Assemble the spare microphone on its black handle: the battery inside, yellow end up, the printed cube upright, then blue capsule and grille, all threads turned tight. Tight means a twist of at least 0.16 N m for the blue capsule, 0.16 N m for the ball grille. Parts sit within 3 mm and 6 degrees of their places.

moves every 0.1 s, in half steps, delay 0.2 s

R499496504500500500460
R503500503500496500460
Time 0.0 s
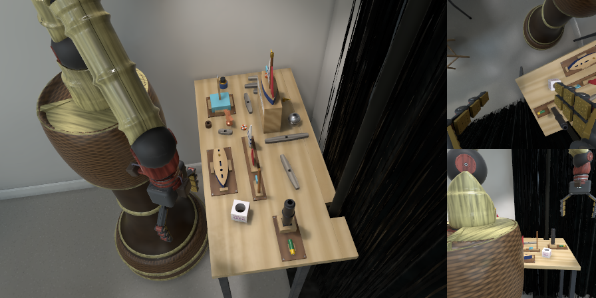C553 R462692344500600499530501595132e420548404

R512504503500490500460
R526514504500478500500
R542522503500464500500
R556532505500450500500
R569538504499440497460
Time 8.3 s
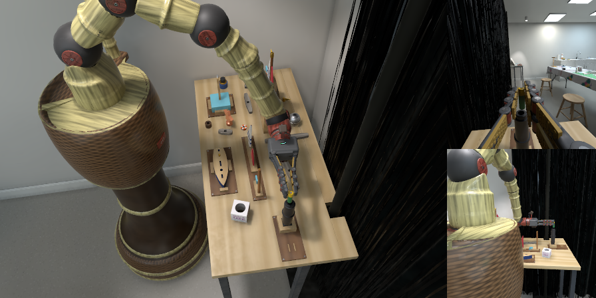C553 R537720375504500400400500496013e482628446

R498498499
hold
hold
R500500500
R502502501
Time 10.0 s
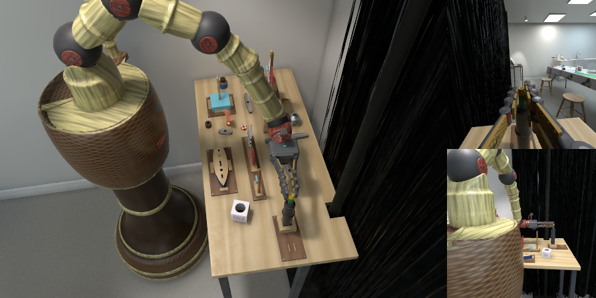C553 R538724375504500400400500496013e482632446

hold
R496496499
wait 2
R496500499
R496504499
R496510499
R498512499
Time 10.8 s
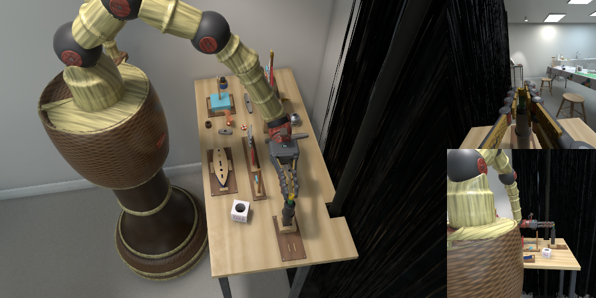C553 R538724375504500400400500496013e482632446

R496512499
R496506499
R496500499
hold
hold
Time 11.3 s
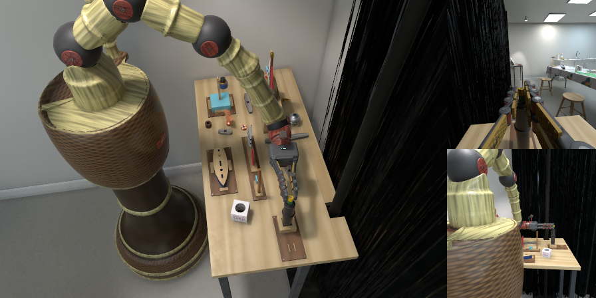C553 R538727375504500400400500496013e483635446

R498498499500500500540
R498498499500500500540
R498498499500500500540
R496496499500500500540e496512499
R496496499500500500540
R496496499500500500540
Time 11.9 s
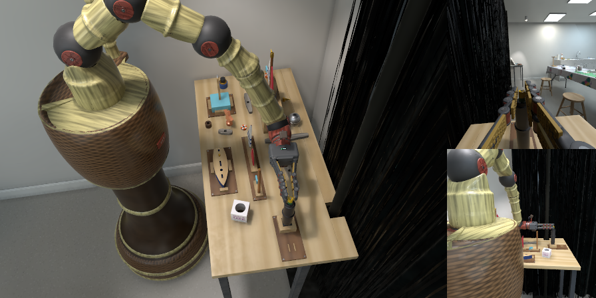C553 R538727375504500400400500496022e482636446

R499496497500500500540
R498498499500500500538
hold
R496496499
hold
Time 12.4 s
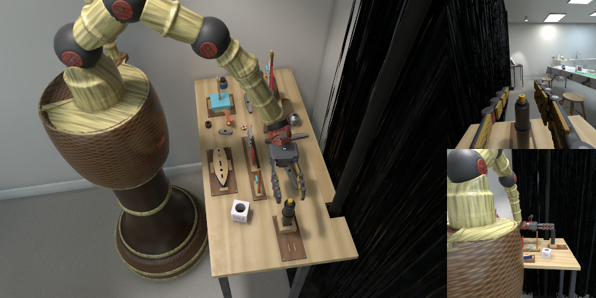C553 R538727375504500400400500496065e482636446

hold
R496490499501500498500
R494480500503500499500
R485466500512502498500
R471454502525504497500
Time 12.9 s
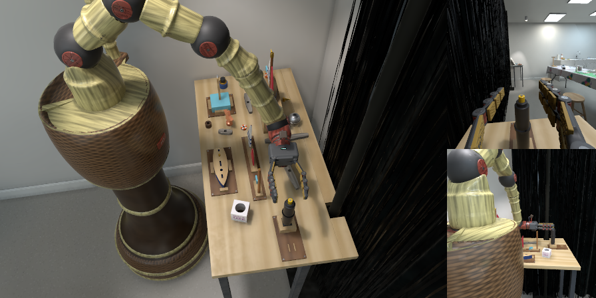C553 R538726375505501400400500495076e481634446

R454452503541506495500
R433460506555508496500
R415476508564510495500
R406492508569512495500
R408514509573512494500
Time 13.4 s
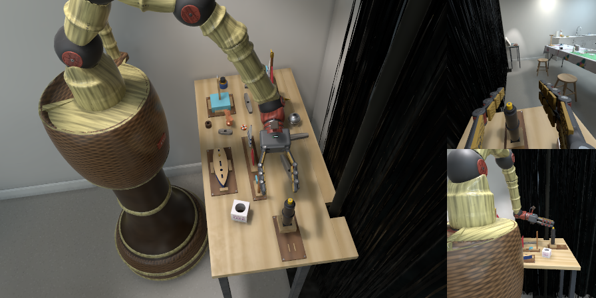C553 R525717377501536407400504500076e470602444

R416532510573512494500
R427550510573512494500
R435566511572512496500
R449574510571512496500
R462574509564510495500
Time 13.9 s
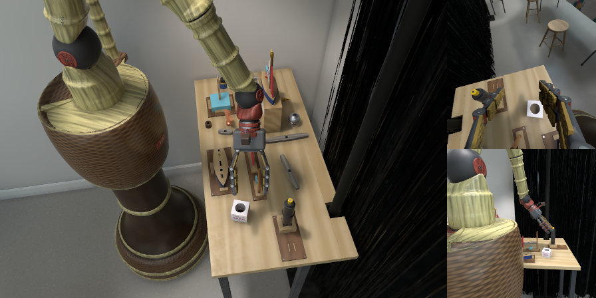C553 R505727380498583445401505513076e455580431

R474568507558508495500
R481560503547506495500
R488552502538506496500
R492548503532504495500
R495540502525504497500
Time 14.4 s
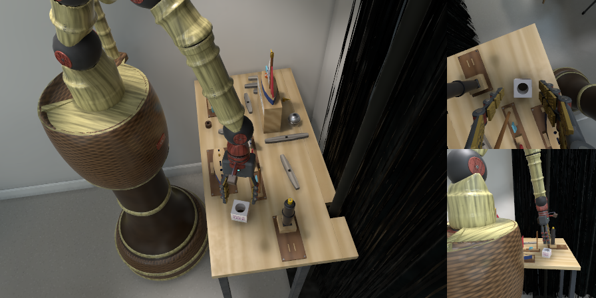C553 R499743381498599486402501521076e461580411

R497532503519502497500
R499516502
hold
hold
hold
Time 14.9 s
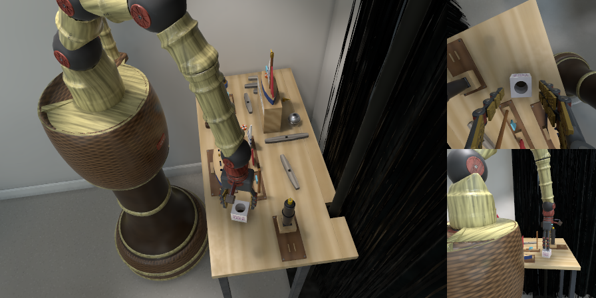C553 R499751381500600500403500523076e464585403

hold
hold
hold
R499498502
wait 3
R499514504
R500534506
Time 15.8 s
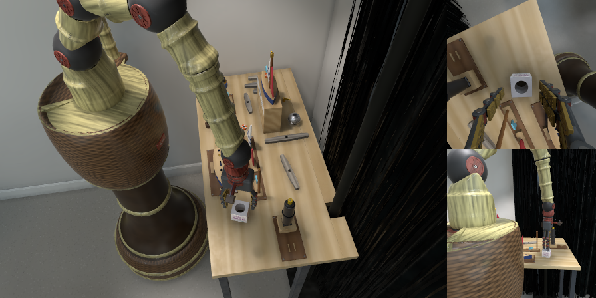C553 R499751381500600500403500523076e464585403

R499560508
R500568504
R499554504
R497530501
R497508501
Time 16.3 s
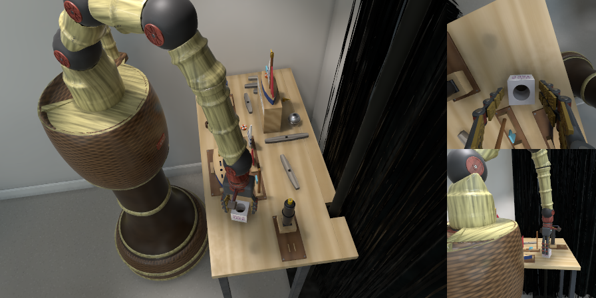C553 R499764383500600500403500523076e469596401

hold
hold
hold
hold
R498498499500500500460
